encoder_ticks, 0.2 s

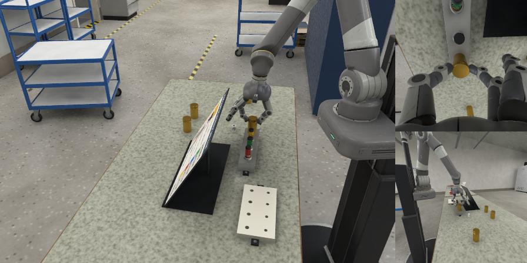R joints 77 22 44 136 -40 32 5, 373 -220 116, 7 -2 -100, 94 -34 7, 33, tips 0 -31 175, 30 98 175, 0 26 178, -30 98 175. Torso joints 857. Base. Camera 652 1032 854, -3 -84 -54, -100 5 -2
2922,2300,2552,3597,1588,2408,2110,33,0,-31,175,30,98,175,0,26,178,-30,98,175,857,0,0,2048

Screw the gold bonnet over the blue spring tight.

2846,2278,2481,3598,1616,2400,2373,18,0,-16,172,30,98,175,0,5,171,-30,98,176,856,0,0,2048
